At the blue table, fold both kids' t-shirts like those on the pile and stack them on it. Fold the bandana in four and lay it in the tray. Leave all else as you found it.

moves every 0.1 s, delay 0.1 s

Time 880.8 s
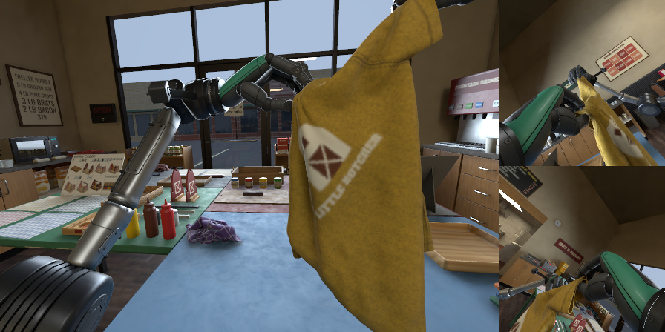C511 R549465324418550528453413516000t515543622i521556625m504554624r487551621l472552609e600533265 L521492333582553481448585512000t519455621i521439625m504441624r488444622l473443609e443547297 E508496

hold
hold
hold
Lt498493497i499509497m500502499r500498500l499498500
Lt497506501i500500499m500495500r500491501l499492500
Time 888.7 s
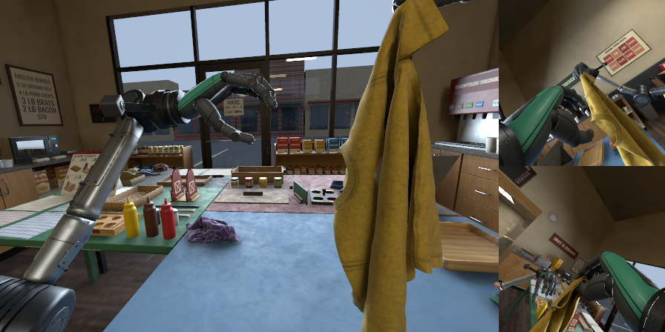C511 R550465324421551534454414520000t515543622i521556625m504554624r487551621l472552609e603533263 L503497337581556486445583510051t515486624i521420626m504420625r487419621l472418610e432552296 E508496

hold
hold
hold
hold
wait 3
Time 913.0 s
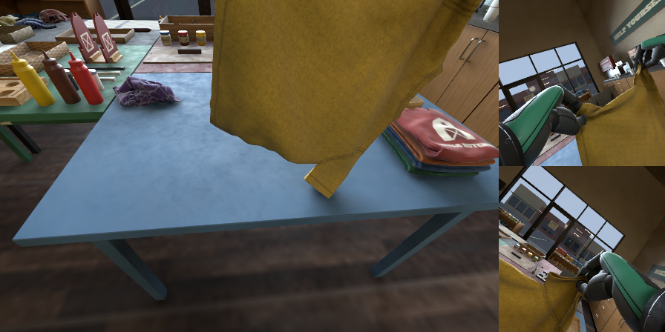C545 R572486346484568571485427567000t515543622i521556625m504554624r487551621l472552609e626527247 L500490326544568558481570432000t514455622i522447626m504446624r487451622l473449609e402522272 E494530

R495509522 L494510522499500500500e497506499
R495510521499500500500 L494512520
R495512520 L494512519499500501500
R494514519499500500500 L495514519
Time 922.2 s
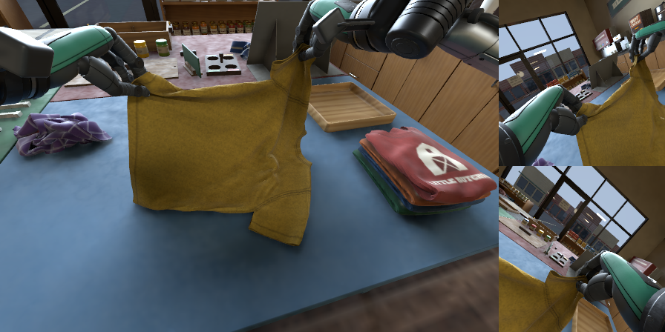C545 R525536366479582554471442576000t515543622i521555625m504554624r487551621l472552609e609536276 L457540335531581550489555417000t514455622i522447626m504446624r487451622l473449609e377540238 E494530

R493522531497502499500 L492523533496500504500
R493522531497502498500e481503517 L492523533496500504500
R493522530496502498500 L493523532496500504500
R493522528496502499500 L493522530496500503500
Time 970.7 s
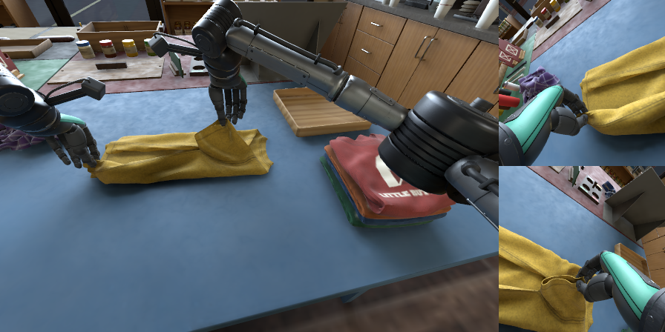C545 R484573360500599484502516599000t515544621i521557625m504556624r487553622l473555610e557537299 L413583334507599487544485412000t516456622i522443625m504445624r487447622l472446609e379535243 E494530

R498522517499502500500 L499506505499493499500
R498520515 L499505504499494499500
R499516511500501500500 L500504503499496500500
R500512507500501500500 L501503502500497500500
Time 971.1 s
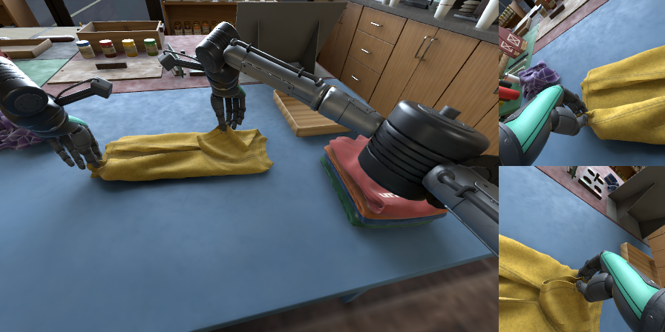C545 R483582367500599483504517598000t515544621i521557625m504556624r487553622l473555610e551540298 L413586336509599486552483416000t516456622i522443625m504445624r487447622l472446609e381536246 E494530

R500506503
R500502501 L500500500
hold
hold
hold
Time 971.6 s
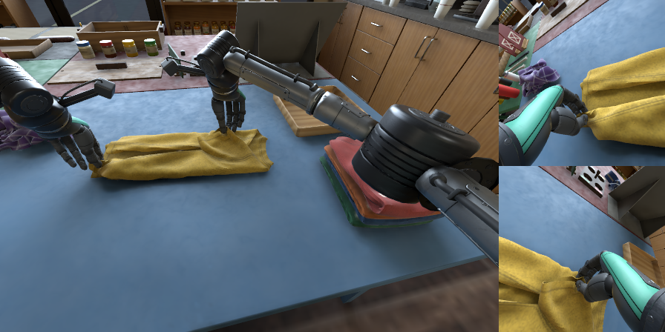C545 R483585368499599483505517598000t515544621i521557625m504556624r487553622l473555610e549541298 L413586337509599486554483417000t516456622i522443625m504445624r487447622l472446609e381536247 E494530

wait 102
R500500500501500500500 L499500501i499508498
R500500501503500500500 L499500502502500501500t501493497i499507498
R500500503504500500500t501503499i499495499m501500501r500502500l500502500 L499499502503501502500t500497499i499505499m500501500r500498500l500498500
R500500503505499500500t501495501i500501500m500503501r500506500l500506500 L498499502504501503500t500504501i499500500m500497501r500495500l500495500
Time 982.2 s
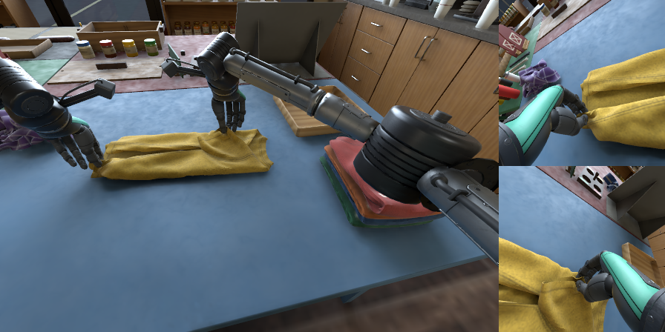C545 R483585369499599486505515599000t515544621i521557625m504556624r487553622l473555610e550542298 L413586338508599488554485417000t516456622i522443625m504445624r487447622l472446609e381536247 E494530

R500500503506499500500t500485503i500508501m500508502r500511500l499510500 L498499504504501503500t500513502i500493500m500491501r501493499l500493500
R500500504506499500500t500489503i500504501m500504501r500506500l500506500 L498500504505502503500t500509502i500497500m500496501r500494500l500494500
R500500505506500500500t500487502i500508501m500507501r500508500l500507500 L498500504505502503500t500512501i500492500m500493500r500491500l500491500
R500501505506500499500t500496501i500502500m500502500r500502500l500503500 L497500504505501503500t500504501i500498500m500498500r500495501l500495500
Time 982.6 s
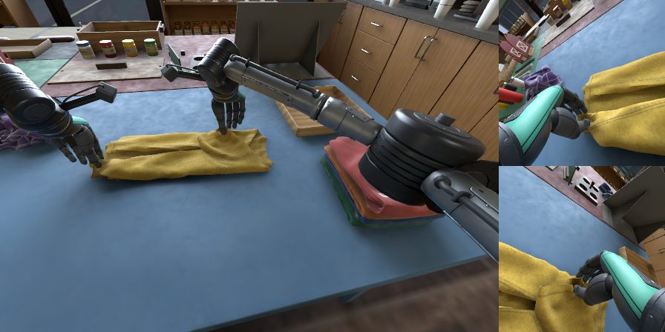C545 R483585371499600494503506600014t515533624i521562626m504562626r487562622l472564610e552542298 L411586339504600494552493415012t515466624i521439625m504439626r488440621l472439609e380536246 E494530

R500501505506499499500t500493500i500507500m500507500r500507500l500508500e505499500 L498499505505501503500t500508500i500493500m500493500r500492500l500492500
R500500506506499500500t500499500i500501500m500501500r500501500l500501500 L498499505505502503500t500502500i500498500m500498500r500498500l500498500
R500499507506499500500t500495500i500505500m500505500r500506500l500506500 L498500506506502503500t500507500i500493500m500493500r500493500l500493500
R500500507506499500500t500499500i500501500m500501500r500501500l500501500 L497499506506502503500t500502500i500498500m500498500r500498500l500498500
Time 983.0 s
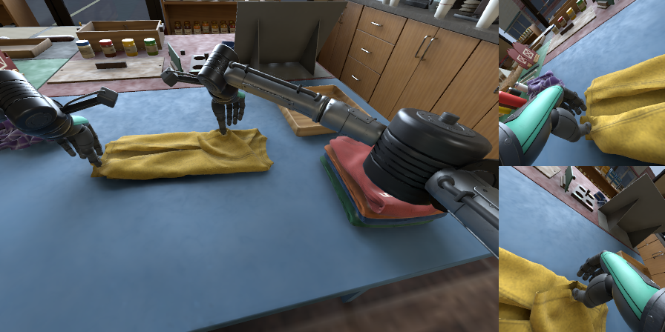C545 R483585374500600503502498600025t515527625i521567626m504567626r487567622l472569610e553542298 L410586342499600501550501414024t515473624i521434625m504434625r488433622l472431610e380537245 E494530

R500500507506499500500t500493500i500507500m500506500r500507500l500507500 L496499506506502503500t500507500i500493500m500493500r500493500l500493500
R500500507506499500500t500499500i500501500m500501500r500501500l500501500 L497499506505502503500t500502500i500498500m500498500r500498500l500498500
R501500506505499500500t500494500i500506500m500506500r500506500l500505500 L497500506504503502500t500507500i500494500m500493500r500493500l500493500
R501500506504498500500t500499500i500501500m500501500r500501500l500500499 L497499506503504501500t500502500i500498500m500498500r500498500l500498500
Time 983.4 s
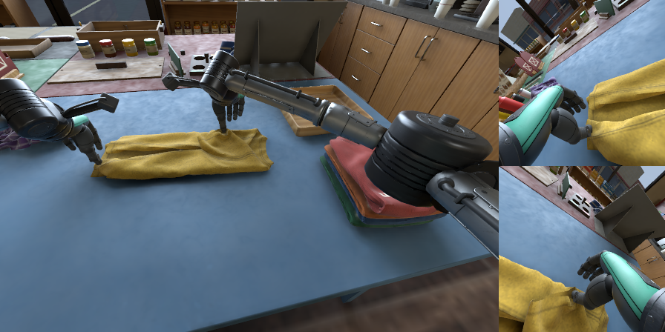C545 R483585377500599511501489599033t515523625i521571626m504571626r487572622l472574610e554543298 L409586345495599509547510413035t515478624i521428625m504428625r487428622l472426610e380537244 E494530

R501498506504497500500t500494500i500505500m500505500r500505500l500505499 L496497506502504500500t500505500i500496500m500496500r500496500l500496500
R501495506504497500500t500499500i500501500m500501500r500501500l500501500 L496494506501505500500t500502500i500498500m500499500
R501491506503497500500t500496500i500503500m500504500r500503500l500504500 L496491506500508500500t500503500i500498500m500498500r500498500l500498500
R501487506503495500500 L496489505500510500500
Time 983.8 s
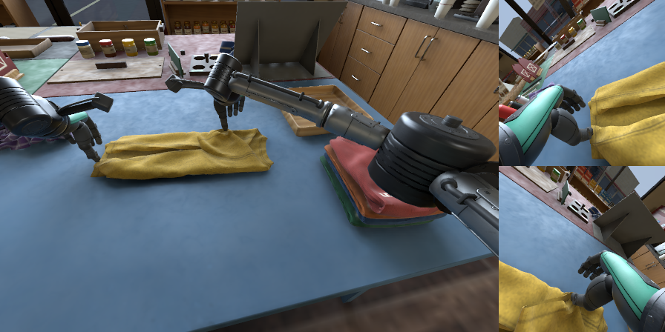C545 R483584380500599516497484599041t515519625i521575626m504575626r487576622l472577609e555543298 L407584348495599511541512410043t515482624i521424625m504424625r487423622l472421610e379537243 E494530

R502485506502494500500 L496487505500511500500i500499500
R503484505502494501500r500501500 L497486504500512500500m500499500r500499500l501499500
R504483503502494501500i500501500 L497487503501513500500
R504484502502494500500 L498489502501513500500
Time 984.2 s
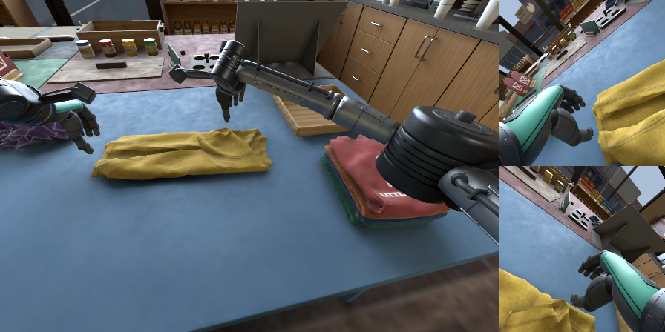C545 R484578383498598520489480597045t515517625i521577626m504577626r487577622l472579609e557541298 L405579350497599512525512404046t515483624i521423625m504423625r487422622l472420610e379536242 E494530

R507484500501493500500 L499491500500514500500
R510484497501493500500e518492499 L500493499499515500500
R515482495501493501500 L500494498499516499500
R518481492501492501500 L501494498500517499500
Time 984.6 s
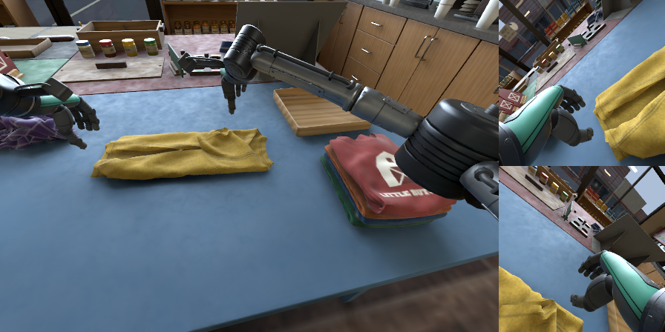C545 R487571382496598521479478595046t515517625i521577626m504577626r487577622l472579609e563539298 L405576350499599512504512401046t515484624i521423625m504423625r487422622l473420610e378535240 E494530

R522481489501491500500 L501495497500518500500
R524480487501491500500 L500495496499518500500e499496498
R526481486500491500500 L500495496499519500500
R528481486500491500500 L500495496499519500500
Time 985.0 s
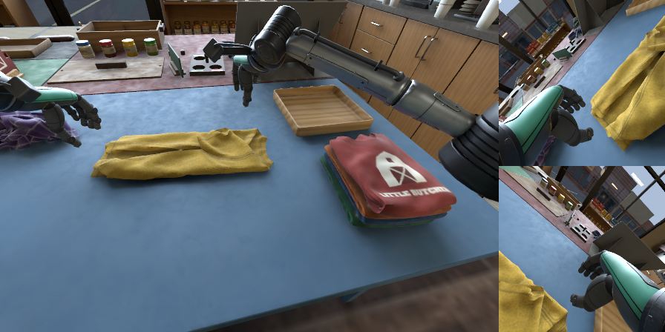C545 R497563378492597522467476592046t515517625i521577626m504577626r487577622l472579609e576537296 L405574349502599510478511403046t515484624i521423625m504423625r487422622l473420610e377534239 E494530

R529482485500491500500 L501496496499520500500
R528484484500490500500 L501497497499520500500
R527486485500490500500e529496485 L501498497499519500500
R527488486500491501500e527495484 L501499497499518500500
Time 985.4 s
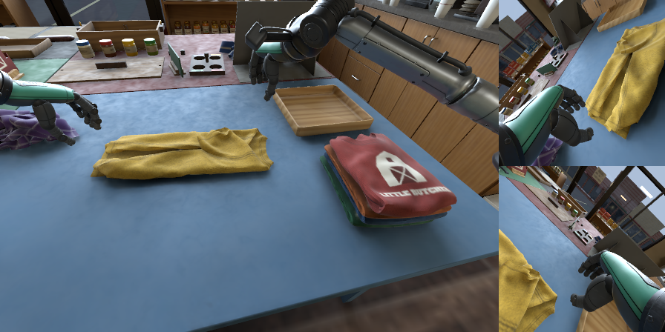C545 R509556371489597522455475586046t515517625i521577626m504577626r487577622l472579609e589537291 L406572347505600508451509413046t515484624i521423625m504423625r487422622l473420610e378535240 E494530

R527490486499491501500 L501499498500518500500
R527490485499490500500 L502500498500518500500
R528492484500489500500 L502502498499519501500
R529492483500489500500 L502501498499519501500
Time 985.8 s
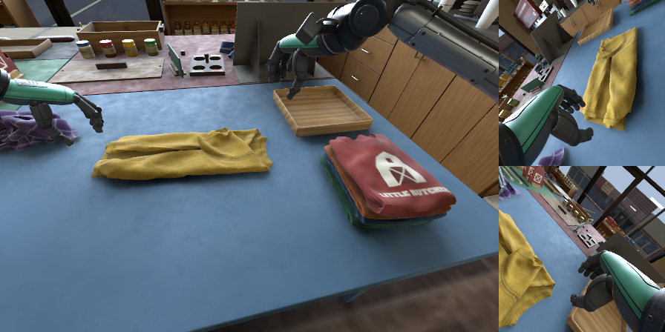C545 R520551366486597520443475579046t515517625i521577626m504577626r487577622l472579609e601536284 L407572346506600506430509430046t515484624i521423625m504422625r487422622l473420610e380536245 E494530

R530493483500489500500 L502502498500519500500
R530492483500489500500 L502502499500519500500
R529493483499489500500 L503503499500519500500
R527494484499489500500 L503502499500518500500
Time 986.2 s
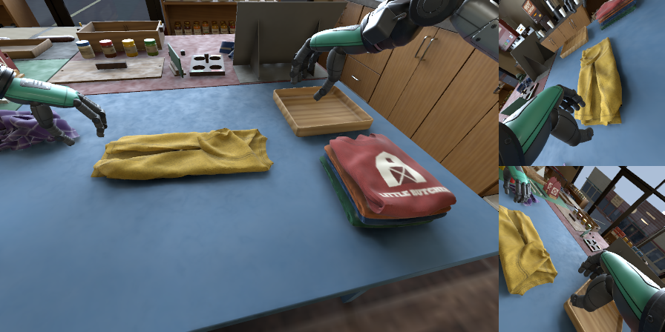C545 R532548358482597519432474568046t515517625i521577626m504577626r487577622l472579609e610536275 L408573346507600504412508452046t515484624i521423625m504422625r487422622l473420610e384537252 E494530

R525496485499491500500 L502502499500515501500
R522496487499492501500 L502501499500513501500
R517497490499494501500 L502501499500510501500
R512499493500495500500 L501502500499507500500
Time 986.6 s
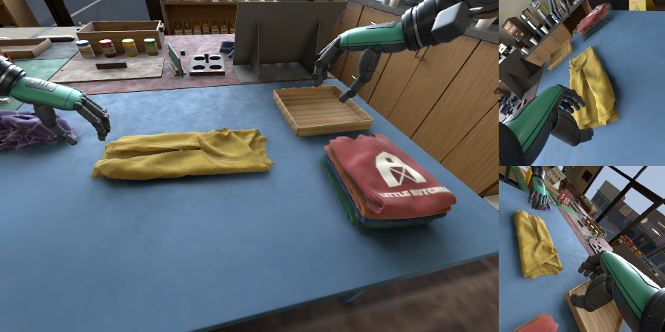C545 R542546352479596516424474559046t515517625i521577626m504577626r487577622l472579609e616536268 L409574345507600503404507473046t515484624i521423625m504422625r487422622l473420610e388538258 E494530

R506499496 L500501500499504500500
hold
hold
hold
L501503500
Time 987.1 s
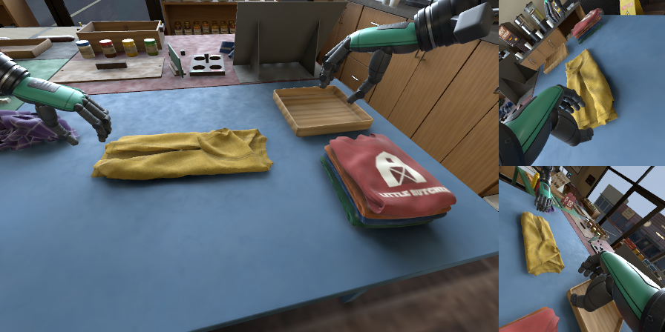C545 R545546351479596516422474556046t515517625i521577626m504577626r487577622l472579609e617536266 L409575345507600501403507478046t515484624i521423625m504422625r487422622l473420610e390538261 E494530

L502507500e499499499
L503510499500501500500
L503512499
L504514499500501500500
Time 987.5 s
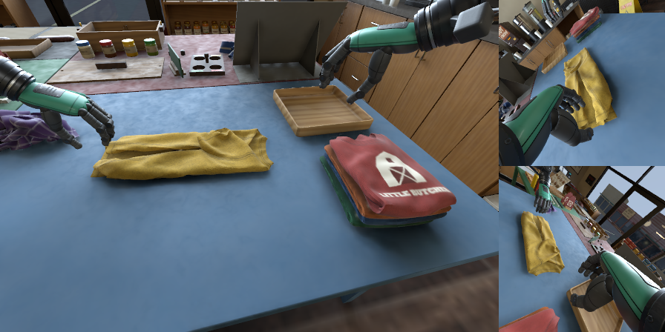C545 R545546351479596516422474556046t515517625i521577626m504577626r487577622l472579609e617536266 L410578345507600501403507478046t515484624i521423625m504422625r487422622l473420610e390538261 E494530

L504515500500501500500
L504514500
L504512499500501500500
L503510499
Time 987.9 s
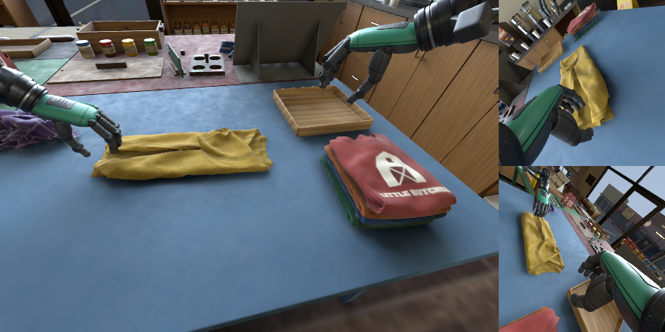C545 R545546351479596516422474556046t515517625i521577626m504577626r487577622l472579609e617536266 L411584345507600501402507479046t515484624i521423625m504422625r487422622l473420610e390540261 E494530

L502507500501501500500
L501504500
hold
hold
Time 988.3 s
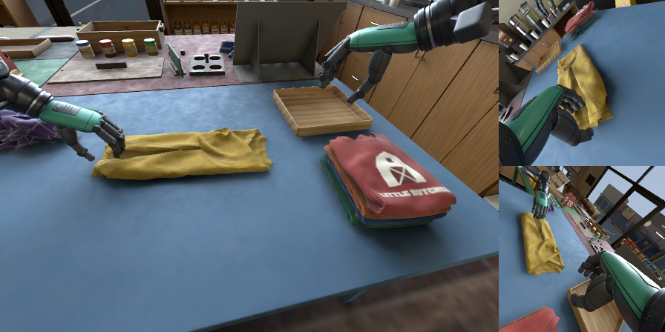C545 R545546351479596516422474556046t515517625i521577626m504577626r487577622l472579609e617536266 L412587345507600502402507481046t515484624i521423625m504422625r487422622l473420610e390542261 E494530

hold
L500502500
L500506500
L500507499
L500506499
L500504500
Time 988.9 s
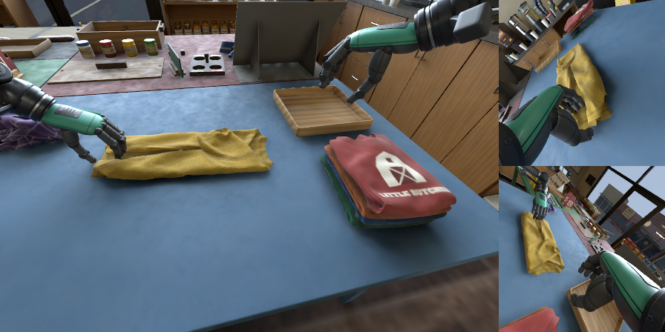C545 R545546351479596516422474556046t515517625i521577626m504577626r487577622l472579609e617536266 L412589345507600502402507481046t515484624i521423625m504422625r487422622l473420610e391543260 E494530

hold
hold
hold
hold
L501503499t500499500m500501500r500505500l500503500
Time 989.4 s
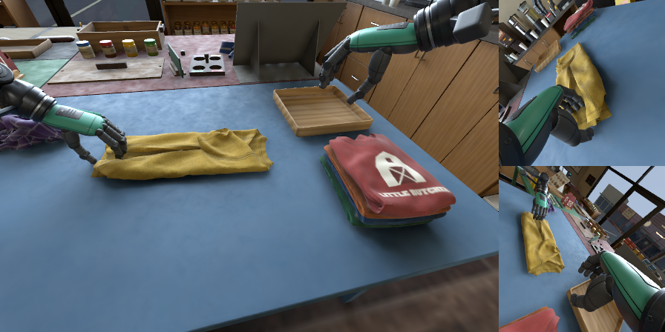C545 R545546351479596516422474556046t515517625i521577626m504577626r487577622l472579609e617536266 L412589345506600502402507481046t515484624i521423625m504422625r487422622l473420610e391543261 E494530

L502504500t500494500i500503500m500502500r500506500l500506500
Lt501488498i500506499m500503499
L502504500m500503499
L503503500t501483497i500507499m500504499r500502500l500502500
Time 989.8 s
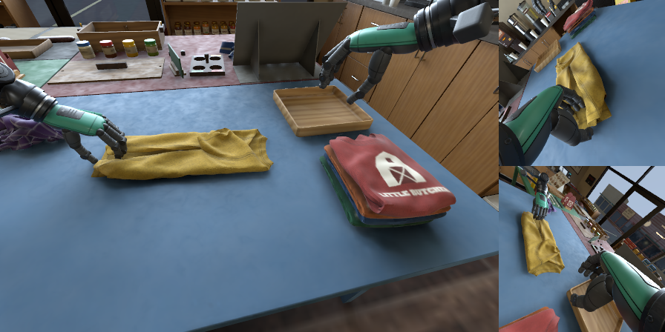C545 R545546351479596516422474556046t515517625i521577626m504577626r487577622l472579609e617536266 L412589345506600502402506481038t515479624i521427625m504425625r487428622l473426610e391543261 E494530

L503502500t501486497i499507499m500505499r500503500l500503500
L502501500m500505499r500503500l500503500
L502501500t500493499i500505500m500505500r500504500l500504500
L502501500t500496500i500504500m500504500r500504500l500504500
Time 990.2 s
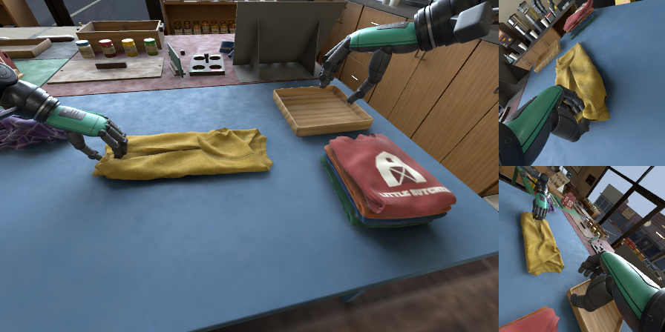C545 R545546351479596516422474556046t515517625i521577626m504577626r487577622l472579609e617536266 L414590345507600502402507481017t517464620i520434624m504430624r487431622l473429610e391543261 E494530

L502500500t500496500i500504500m500504500r500504500l500504499
L502500500t500496499i500505499m500504499r500504500l500504499
Lt500496499m500504500r500504500l500504500
L501501500t500496499i500504499m500504500r500504500l500503500
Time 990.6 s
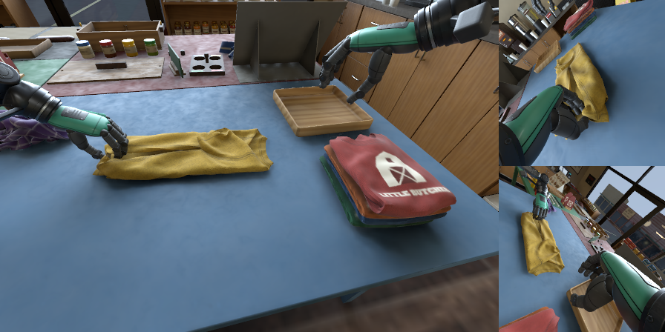C545 R545546351479596516422474556046t515517625i521577626m504577626r487577622l472579609e617536266 L415590345507600502402507481008t516460620i521439624m504435624r487435622l473434609e391543261 E494530

L502501500l500503500
Lt500497500i500503500m500503500r500503500l500503500
Lt500497500
Li500503500m500502500r500503500l500502500
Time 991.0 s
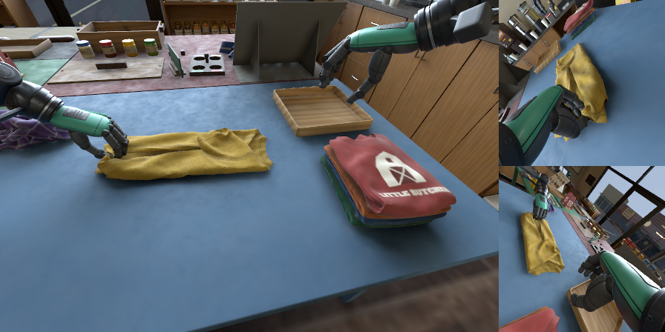C545 R545546351479596516422474556046t515517625i521577626m504577626r487577622l472579609e617536266 L415590345507600502402507481002t516457620i521442623m504439624r487439622l472438609e391543261 E494530

Lt500496499i500504499m500503500r500503500l500502500
Lt500495499r500503500l500503500
Lt500495498i500505499m500503500r500503500
L499501500t500494498l500502500
Li500506499m500503500r500503500
Lm500503499l500501500
Lt500493498i499506498l500502500
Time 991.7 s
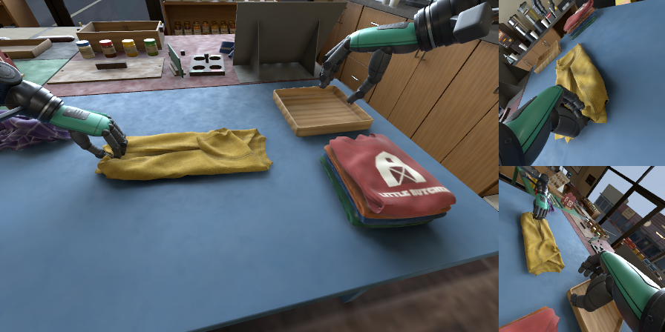C545 R545546351479596516422474556046t515517625i521577626m504577626r487577622l472579609e617536266 L415590346507600502402507481000t516457621i521442624m504442624r487443622l472442609e391543261 E494530

Li499507498r500502500
Lm500502500
L499500500t501492497l500501500
L500497500m500503500r500502499
L501492500t501491497i500508497r500502499l500501500
L502485500
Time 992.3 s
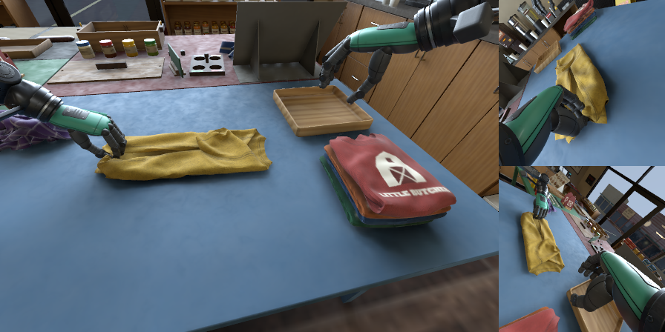C545 R545546351479596516422474556046t515517625i521577626m504577626r487577622l472579609e617536266 L415589345507600502402507481000t516457622i520442625m504444624r487445622l472444609e391543261 E494530

L503482500m500502499r500501500l500501500
L503483500t501490496i500509497r500501500
L502487500e500492502
L501493500m500503499
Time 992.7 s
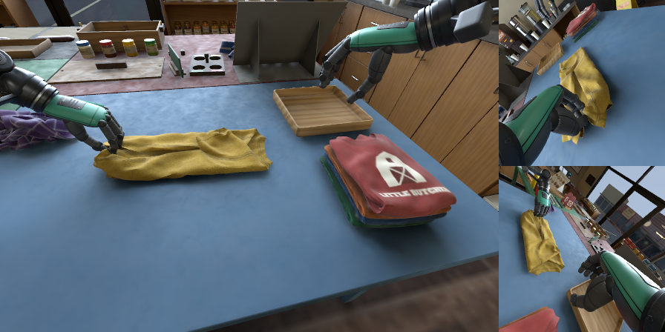C545 R545546351479596516422474556046t515517625i521577626m504577626r487577622l472579609e617536266 L416583346507600502402507481000t516457622i521442625m504445624r487447621l472445609e391541261 E494530

Li499509497r500501500l500501500
hold
hold
hold
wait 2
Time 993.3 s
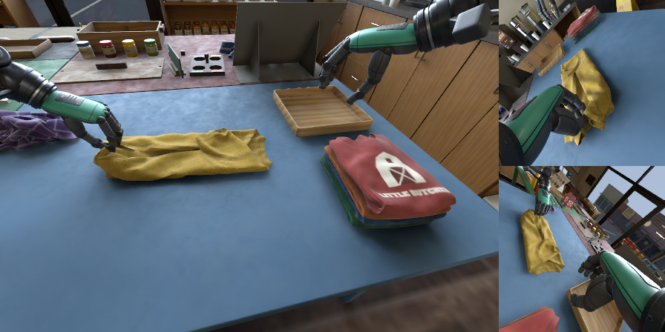C545 R545546351479596516422474556046t515517625i521577626m504577626r487577622l472579609e617536266 L417582346507600502402507481000t515457622i521443625m504445624r487448621l472446609e391540261 E494530

L502492500
L504484501i499509497
L507477501
L510474501
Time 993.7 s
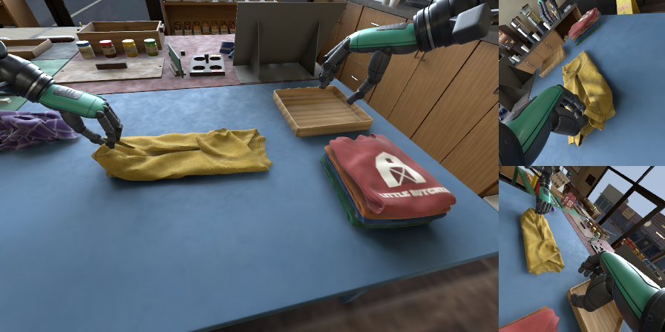C545 R545546351479596516422474556046t515517625i521577626m504577626r487577622l472579609e617536266 L418577346507600502402507481000t515457622i521443625m504445624r487448621l472446609e391539261 E494530

L511473501
L512474501
L514476501
L516478502499500501500
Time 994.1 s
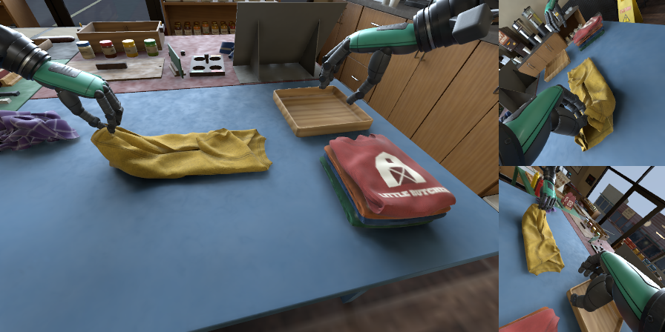C545 R545546351479596516422474556046t515517625i521577626m504577626r487577622l472579609e617536266 L423566346507600502402507481000t515457622i521443625m504445624r487448621l472446609e392535263 E494530

L519480502e506488507
L521481503500500502500
L524482503500500503500
L525483503499500503500
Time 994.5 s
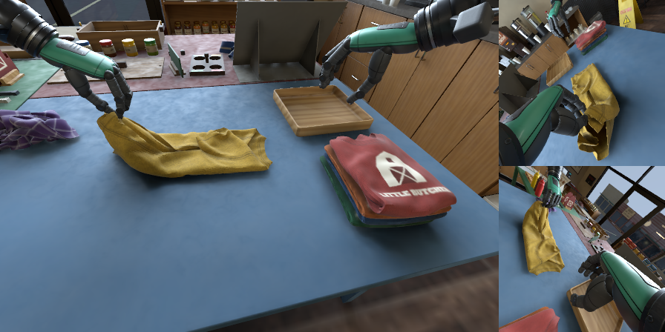C545 R545546351479597516422474556046t515517625i521577626m504577626r487577622l472579609e617536266 L431558347504600501402504481000t515457622i521443625m504445624r487448621l472446609e394531265 E494530

L526486503499500503500
L526490503500500503500
L527493503500500502500
L528495503500500502500
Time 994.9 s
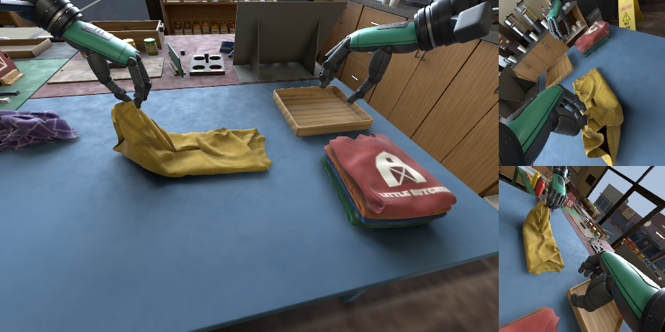C545 R545546351479596516422474556046t515517625i521577626m504577626r487577622l472579609e617536266 L442553349500600500402500481000t515457622i521443625m504445624r487448621l472446609e399528270 E494530

L529496504500500503500
L530497504500500503500e515492510
L531497504500500503500
L531497504499500503500
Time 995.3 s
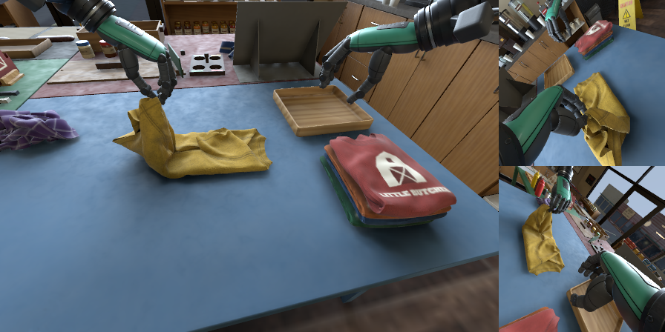C545 R545546351479596516422474556046t515517625i521577626m504577626r487577622l472579609e617536266 L454551351496600499402496481000t515457622i521443625m504445624r487448621l472446609e405525274 E494530

L531498503499500503500
L531499503500500503500
L530502504500500503500
L531505504500500503500
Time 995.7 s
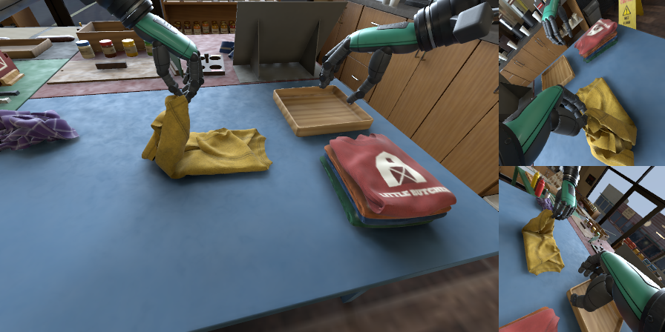C545 R545546351479597516422474556046t515517625i521577626m504577626r487577622l472579609e617536266 L467551353491600498402491481000t515457622i521443625m504445624r487448621l472446609e413523278 E494530

L531510504499500503500e523497509
L531513503500500503500
L530516503500500504500
L529517503500500504500
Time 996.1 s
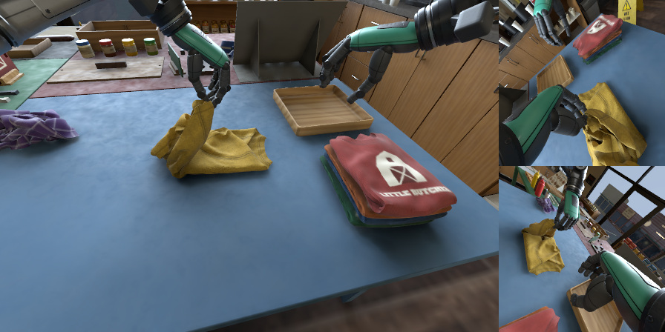C545 R545546351479597516422474556046t515517625i521577626m504577626r487577622l472579609e617536266 L480555354486599497403486481000t515457622i521443625m504445624r487448621l472446609e423522282 E494530

L525518503500500503500
L522518503500500502500
L518518502499500502500
L516518501500500503500
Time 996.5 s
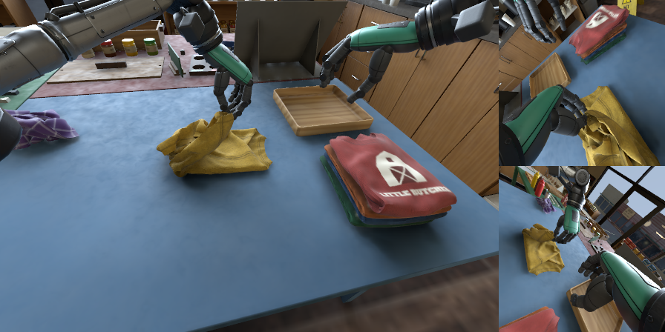C545 R545546351479596516422474556046t515517625i521577626m504577626r487577622l472579609e617536266 L490563356482598496404481481000t515457622i521443625m504445624r487448621l472446609e433525285 E494530

L514520501500500503500
L514521501500500502500
L513522502500500502500
L511521502500500502500
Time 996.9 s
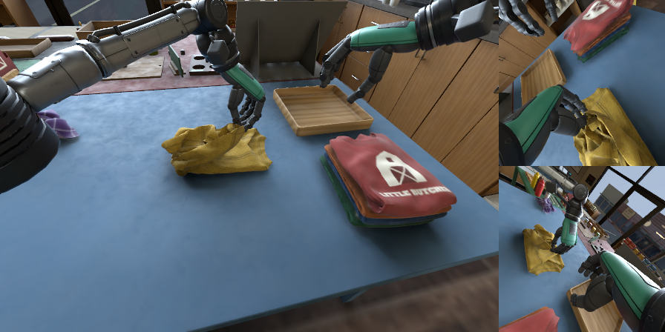C545 R545546351479596516422474556046t515517625i521577626m504577626r487577622l472579609e617536266 L496572356478597496404477481000t515457622i521443625m504445624r487448621l472446609e440528286 E494530

L510520501500500502500e513504501
L508517500
L506513500500500501500
L504510500
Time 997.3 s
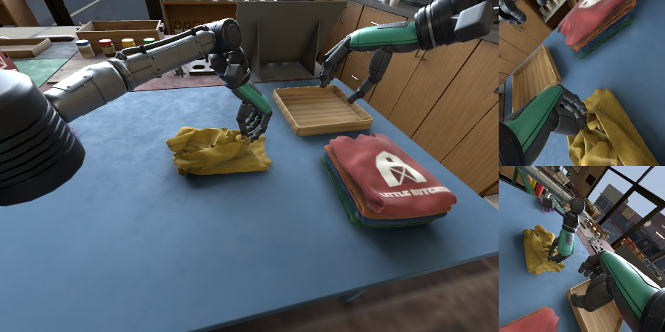C545 R545546351479596516422474556046t515517625i521577626m504577626r487577622l472579609e617536266 L500580357475597495405475481000t515457622i521443625m504445624r487448621l472446609e445530287 E494530

L502505500
hold
hold
hold
hold
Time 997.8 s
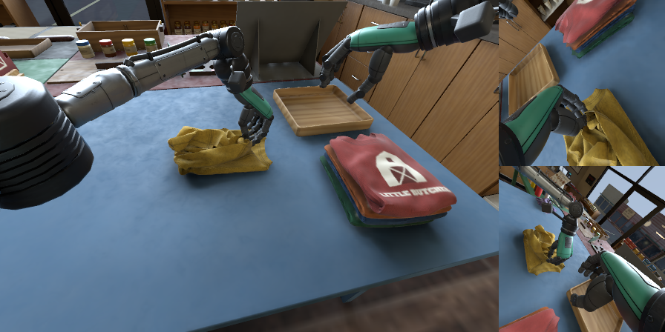C545 R545546351479596516422474556046t515517625i521577626m504577626r487577622l472579609e617536266 L501582357475597495405474481000t515457622i521443625m504445624r487448621l472446609e447532287 E494530

hold
L498494499
L495489499500500499500
L492483499500500498500
L491480499501500497500
L489476499501500497500
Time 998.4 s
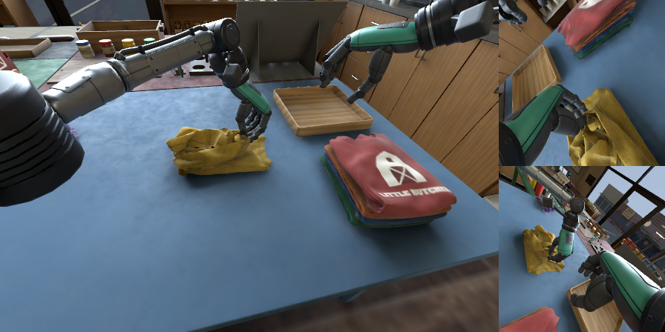C545 R545546351479596516422474556046t515517625i521577626m504577626r487577622l472579609e617536266 L499578357476597495405476481000t515457622i521443625m504445624r487448621l472446609e444530287 E494530

L487475498500500497500
L486475498500500496500
L485477498500500496500
L484477498501500496500
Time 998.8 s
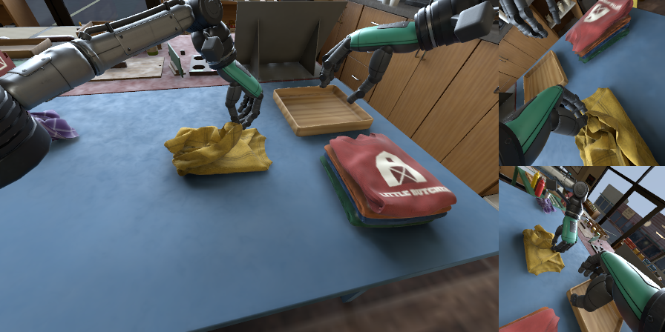C545 R545546351479596516422474556046t515517625i521577626m504577626r487577622l472579609e617536266 L494568356481598496404481481000t515457622i521443625m504445624r487448621l472446609e437527286 E494530

L483478497501500497500e482491496
L480478497500500496500e482491495
L478479497500500496500e481493494
L477479497501500496500
